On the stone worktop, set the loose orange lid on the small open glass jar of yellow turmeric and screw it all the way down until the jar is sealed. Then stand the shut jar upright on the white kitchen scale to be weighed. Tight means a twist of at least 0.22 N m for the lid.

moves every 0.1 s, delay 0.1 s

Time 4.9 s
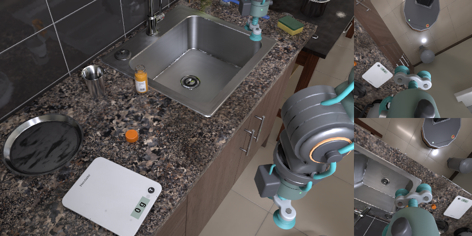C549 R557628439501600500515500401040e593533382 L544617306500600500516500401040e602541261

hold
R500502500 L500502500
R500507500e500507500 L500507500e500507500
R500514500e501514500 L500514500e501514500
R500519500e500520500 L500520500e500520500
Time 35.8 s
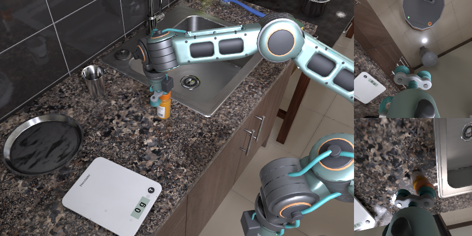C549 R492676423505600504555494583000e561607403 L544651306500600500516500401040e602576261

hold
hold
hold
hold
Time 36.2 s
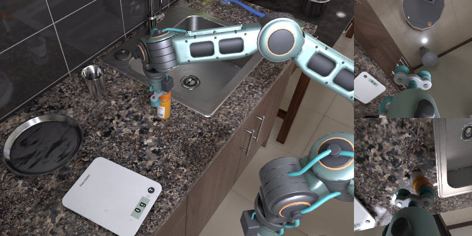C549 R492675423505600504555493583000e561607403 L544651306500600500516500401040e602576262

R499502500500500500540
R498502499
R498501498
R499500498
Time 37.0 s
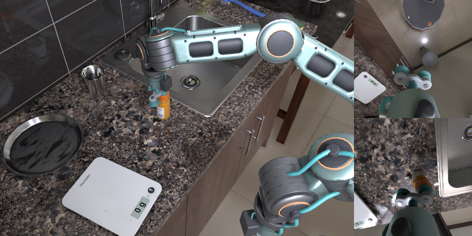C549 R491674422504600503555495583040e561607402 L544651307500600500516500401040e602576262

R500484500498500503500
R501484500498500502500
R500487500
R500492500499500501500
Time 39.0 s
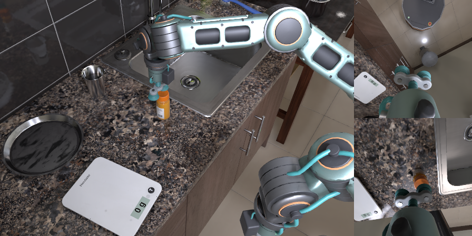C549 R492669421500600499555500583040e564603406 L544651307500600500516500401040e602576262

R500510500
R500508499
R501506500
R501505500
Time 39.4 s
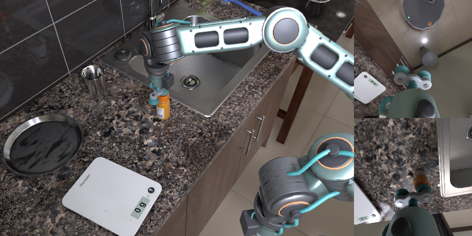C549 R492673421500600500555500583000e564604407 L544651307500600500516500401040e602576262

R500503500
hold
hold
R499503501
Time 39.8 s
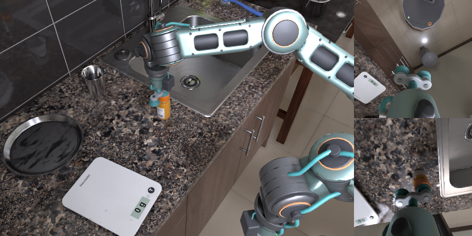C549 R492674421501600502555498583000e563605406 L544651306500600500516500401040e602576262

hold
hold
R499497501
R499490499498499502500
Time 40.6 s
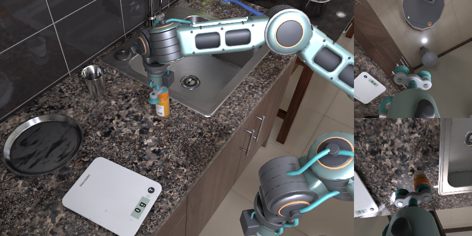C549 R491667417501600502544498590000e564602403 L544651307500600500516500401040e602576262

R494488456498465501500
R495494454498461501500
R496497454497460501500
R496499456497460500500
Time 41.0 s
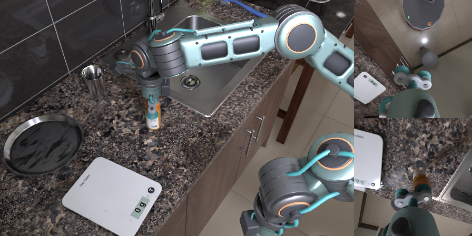C549 R488662397499600503491497600000e565597392 L544651306500600500516500401040e602576262

R495500457497460500500
R494500458498460499500
R494499459498460499500
R493500460498460499500
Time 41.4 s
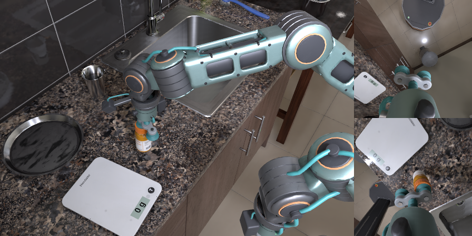C549 R486662379498600503435497576000e565595382 L544651307500600500516500401040e602576262

R491501463498460499500
R489503467498461498500
R487505474498466498500
R486507481499472498500
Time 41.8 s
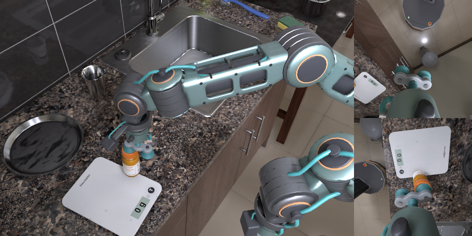C549 R481663363496600501403496526000e563598373 L544651306500600500516500401040e602576262

R488506491499479498500
R491505497500486497500
R496503500500494497500
hold
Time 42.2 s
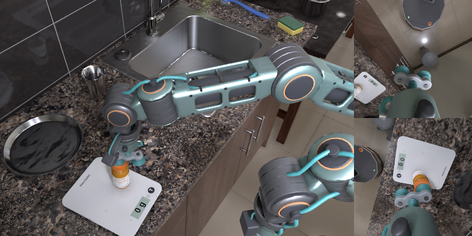C549 R475666359496600500400496498000e560605369 L544651307500600500516500401040e602576262

R501500500500500497500
R501499500500500496500
R501500500500500496500
hold
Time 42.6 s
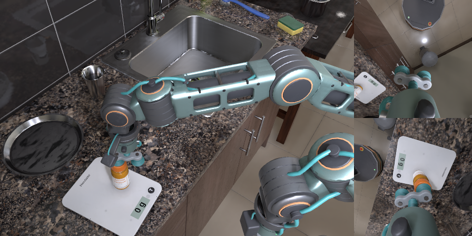C549 R475665359497600499400497497000e559607369 L544651307500600500516500401040e602576262

R502500500500500496500
hold
hold
R501501501
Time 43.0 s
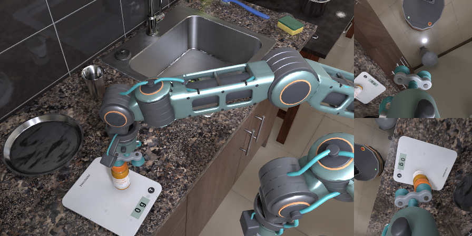C549 R475666359498600499400498497000e558608369 L544651307500600500516500401040e602576262

R501503501
R501505500501500496500
R501506500
R501506500
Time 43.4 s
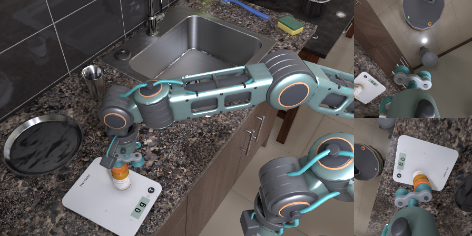C549 R475667359499600500400499497000e558609369 L544651307500600500516500401040e602576262

R502506500
R502505500
R502505501
R501499500
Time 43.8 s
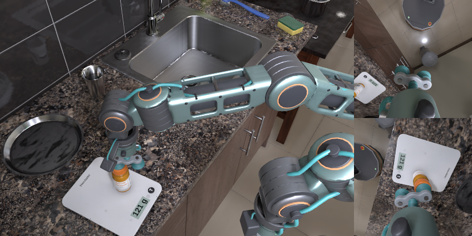C549 R475669359499600500400499497000e557610369 L544651307500600500516500401040e602576262

hold
hold
hold
hold
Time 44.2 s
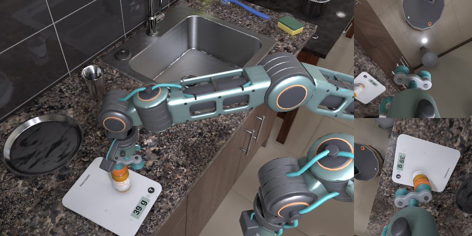C549 R475669359500600500400500497000e557610368 L544651307500600500516500401040e602576262

hold
hold
R501501501500500500530
hold
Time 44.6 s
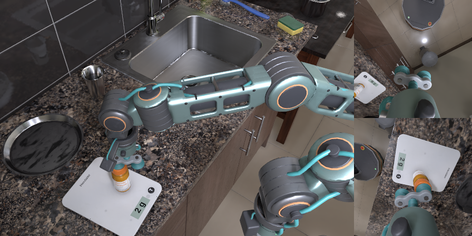C549 R475669359499600500400499497000e557610368 L544651307500600500516500401040e602576262

hold
R502499500
hold
hold
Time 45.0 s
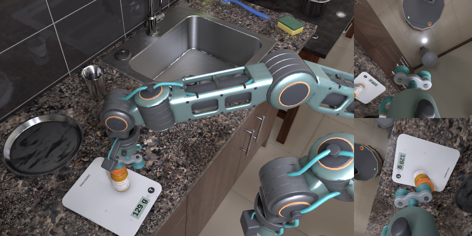C549 R475669359499600500400499497040e558609369 L544651307500600500516500401040e602576262

hold
hold
R500499500
R500493500
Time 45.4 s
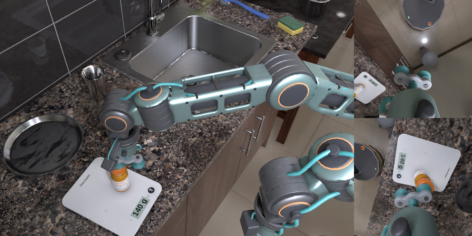C549 R475669359499600500400499497040e558609369 L544651307500600500516500401040e602576262

R502486500
R506473501
R511460502
R517455502
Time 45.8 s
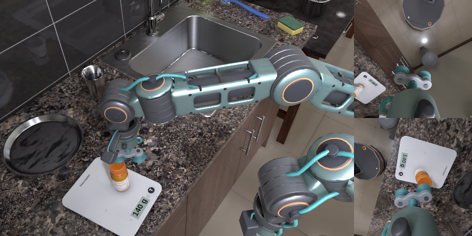C549 R477660360499600500400499497040e559606369 L544651307500600500516500401040e602576262

R521458503
R520467503
R516478502
R509489501
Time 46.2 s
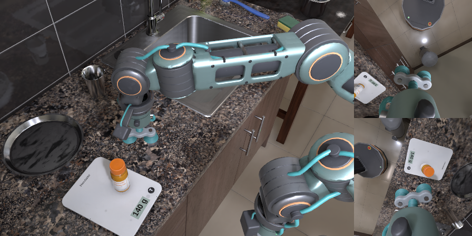C549 R485644361499600500400499497040e567593370 L544651307500600500516500401040e602576262

R503496501
hold
hold
hold
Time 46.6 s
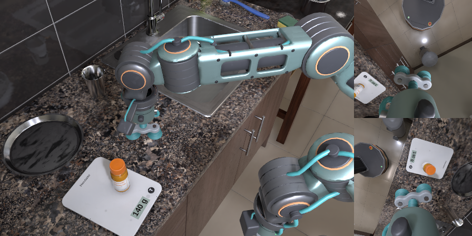C549 R487642361499600500400499497040e570590370 L544651307500600500516500401040e602576262

hold
hold
hold
hold
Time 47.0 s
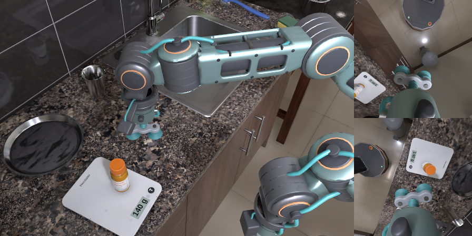C549 R487642361499600500400499497040e570590370 L544651307500600500516500401040e602576262

hold
hold
hold
hold
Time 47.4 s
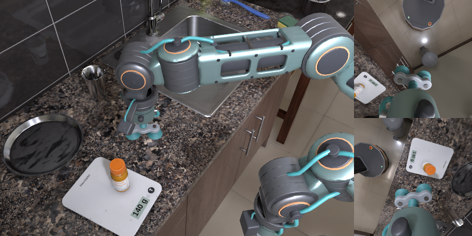C549 R487642361499600500400499497040e570590370 L544651307500600500516500401040e602576262

hold
hold
hold
hold
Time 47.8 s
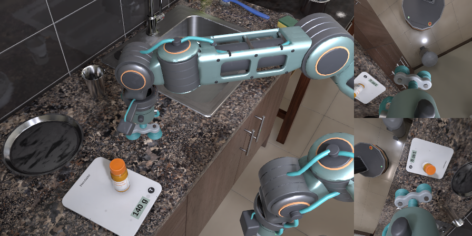C549 R487642361499600500400499497040e570590370 L544651307500600500516500401040e602576262

done
